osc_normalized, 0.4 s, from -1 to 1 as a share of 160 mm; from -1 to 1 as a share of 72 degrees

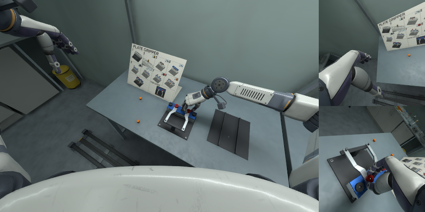R 469 -172 93, 0 0 -100, -1 100 0, 16, tips 15 31 124, 25 62 126, 6 63 125, -10 40 63, -21 39 57. L 472 336 413, 0 0 -100, -100 0 0, 96, tips 15 12 123, 21 -106 124, 4 -106 125, -13 -107 122, -28 -104 102. Camera 123 1 627, 58 1 -82, 1 -100 0

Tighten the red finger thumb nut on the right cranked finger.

[-0.001, 0.011, -0.001, -0.002, 0.002, -0.190, 0.98, 0.000, 0.000, 0.000, 0.000, 0.000, 0.000, 0.004, -0.013, -0.009, 0.001, 0.005, -0.024, -0.003, 0.001, -0.017, 0.000, 0.001, 0.000, 0.000, 0.000, 0.000, -1.00, 0.000, 0.000, 0.000, 0.000, 0.000, 0.000, 0.000, 0.000, 0.000, 0.000, 0.000, 0.000, 0.000, 0.000, 0.000]
